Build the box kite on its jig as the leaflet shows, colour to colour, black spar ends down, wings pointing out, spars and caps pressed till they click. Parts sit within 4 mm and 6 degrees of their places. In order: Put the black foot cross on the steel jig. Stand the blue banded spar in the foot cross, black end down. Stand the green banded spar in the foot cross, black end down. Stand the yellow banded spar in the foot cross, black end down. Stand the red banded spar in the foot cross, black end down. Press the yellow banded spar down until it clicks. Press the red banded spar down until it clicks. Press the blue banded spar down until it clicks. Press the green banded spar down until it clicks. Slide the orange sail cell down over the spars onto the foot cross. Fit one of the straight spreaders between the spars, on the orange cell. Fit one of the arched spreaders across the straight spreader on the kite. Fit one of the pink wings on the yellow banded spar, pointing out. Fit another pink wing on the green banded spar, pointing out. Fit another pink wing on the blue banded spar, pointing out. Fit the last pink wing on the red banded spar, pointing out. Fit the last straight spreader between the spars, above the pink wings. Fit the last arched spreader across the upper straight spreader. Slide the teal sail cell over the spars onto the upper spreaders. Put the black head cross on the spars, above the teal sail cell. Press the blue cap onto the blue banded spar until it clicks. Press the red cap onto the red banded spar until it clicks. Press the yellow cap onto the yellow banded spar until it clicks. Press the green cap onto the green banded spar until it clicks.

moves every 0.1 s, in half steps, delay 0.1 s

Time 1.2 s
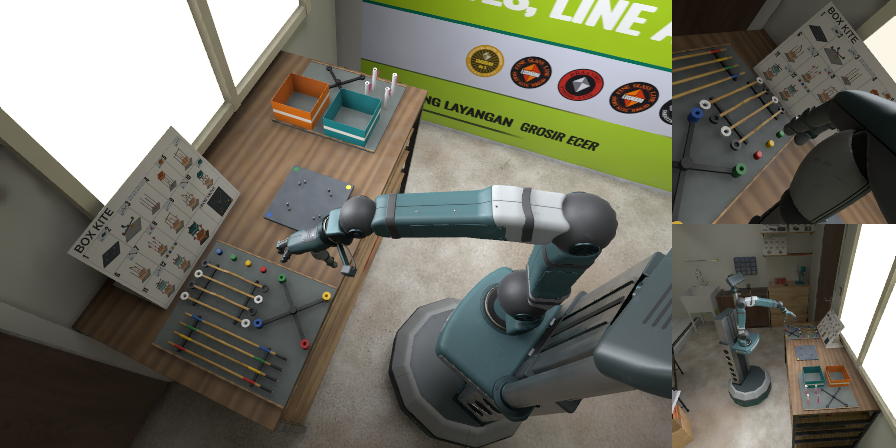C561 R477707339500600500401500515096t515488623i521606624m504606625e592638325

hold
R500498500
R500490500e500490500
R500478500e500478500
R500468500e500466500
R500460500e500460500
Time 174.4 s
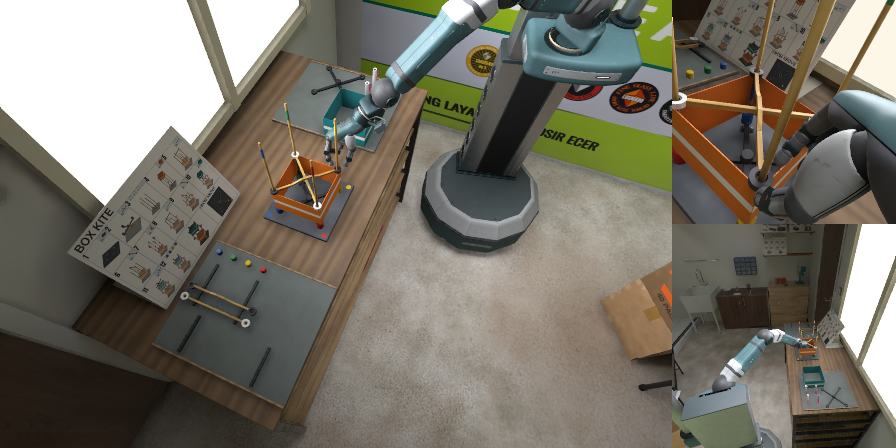C561 R494729428492591459400495509014t515526624i516568625m506543574e592634478

R527490557516490505500t500499500
R540498579524486507500
R549504600530482508500t500499500i500501500
R553506607533480507500
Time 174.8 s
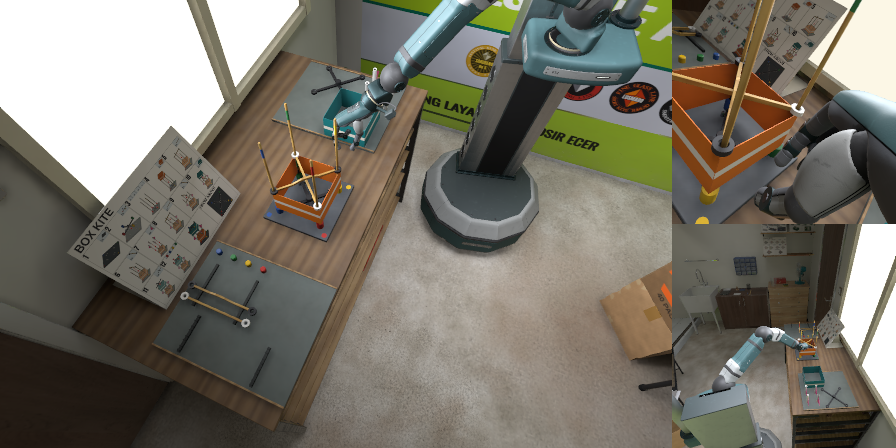C561 R500727442490595470401490500014t515526624i515567625m506543574e595624483

R555510613534480508500
R557510614535480507500
R557510614536480505500
R557510614535480504500
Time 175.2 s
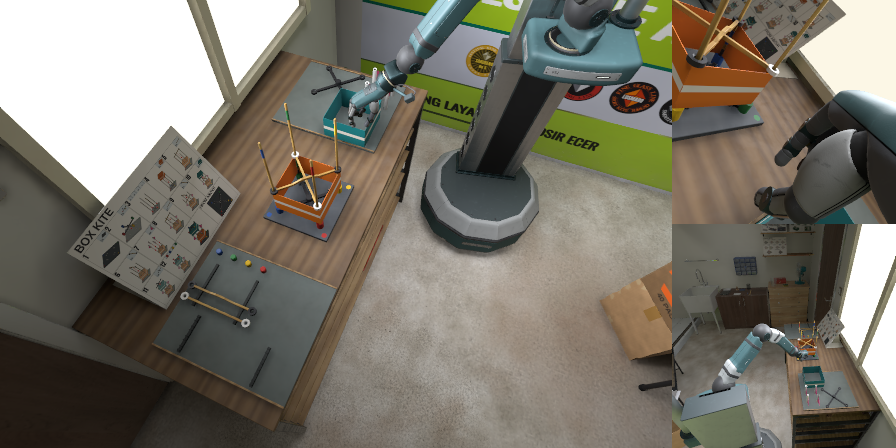C561 R512729466487599492403486482014t515526624i515567625m506543575e600614491

R555510613536482502500
R556510615536482502500
R556510615534484501500
R555512613535484499500
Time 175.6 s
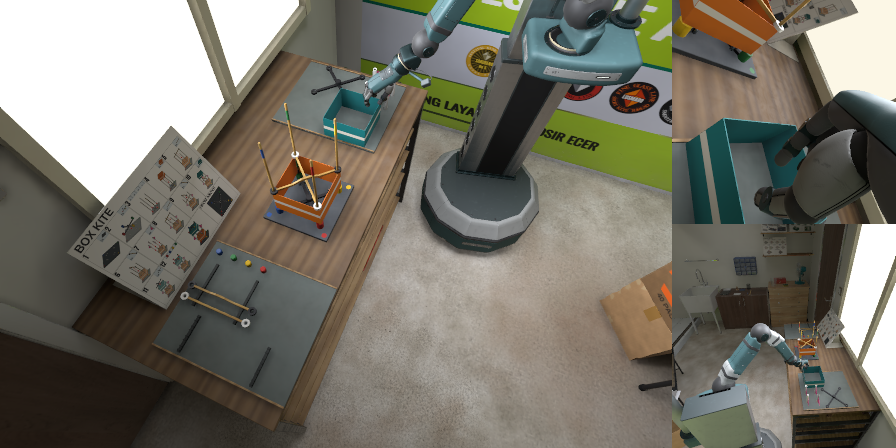C561 R522731487484598512406489468014t515527624i515567625m506543575e604608500

R549512602532486497500
R541510589526490499500
R529510565519494499500
R518512541513496498500
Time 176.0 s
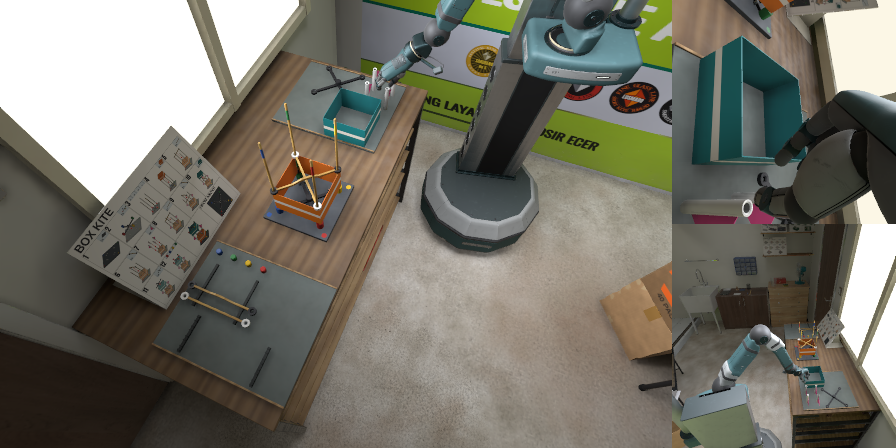C561 R532733508482593531410497457014t515526624i515567625m506543575e606605508

R507508520
hold
hold
hold
R502522501
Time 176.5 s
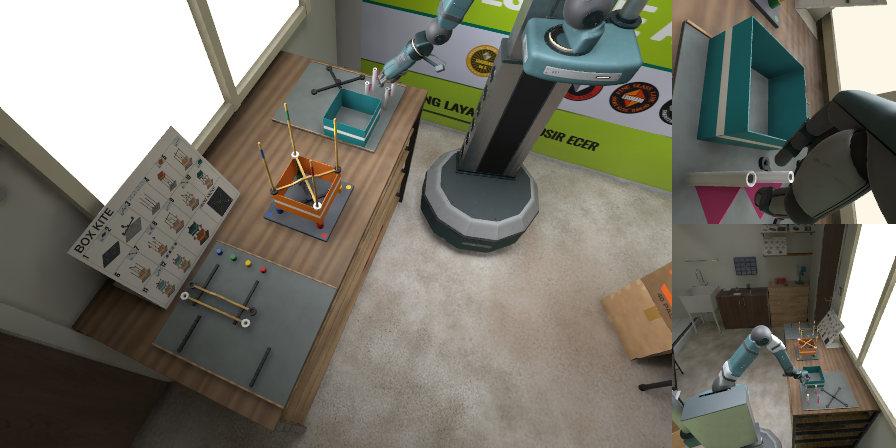C561 R534734514482592536411500455014t515526624i515567625m506543575e606605510

R503542502502498501500
R502544501
R500532500
R503516499
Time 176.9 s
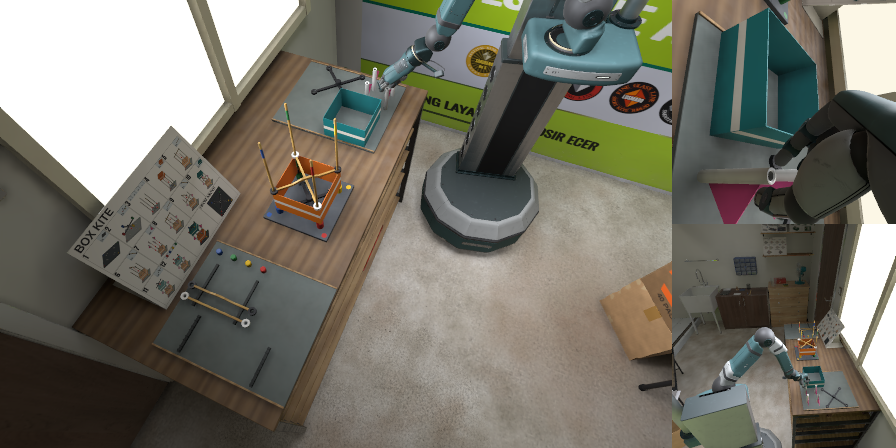C561 R535741514482591537411500455014t515527624i515567625m506543575e602609510

hold
hold
hold
R498500499t500504500i500496500
hold
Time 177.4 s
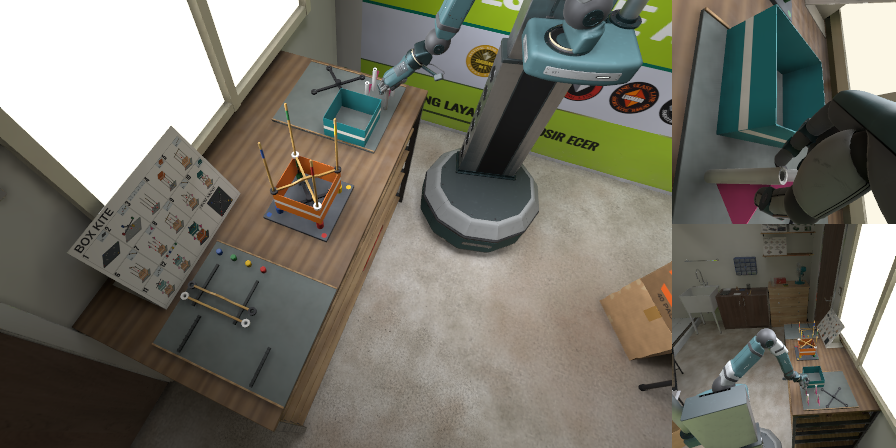C561 R535743514481591537411500455014t515526624i515567625m506543575e600611510

Rt500504500i500496500
Rt500504500i500496500
Ri501496500
Rt500504500i501496500
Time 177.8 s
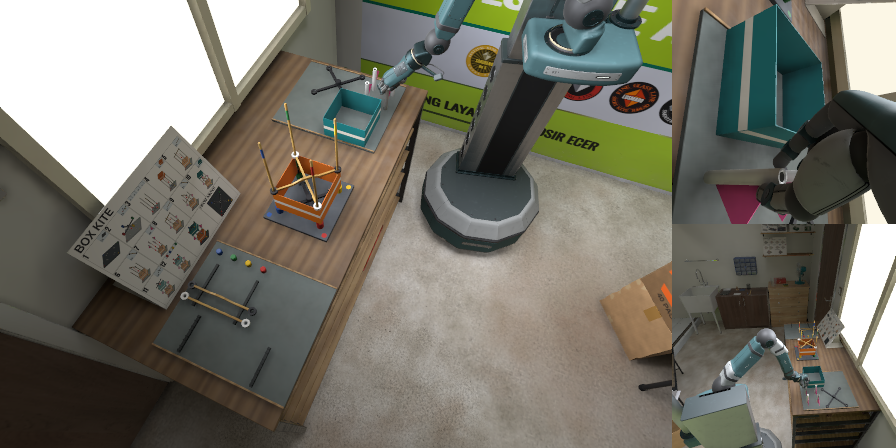C561 R535743514481591536411500455008t515530624i515564625m506543575e600611510

Rt500504500i501495500
Rt500504500
Rt500502499i500498499m500500499
Rt500505498i500494498m500500497
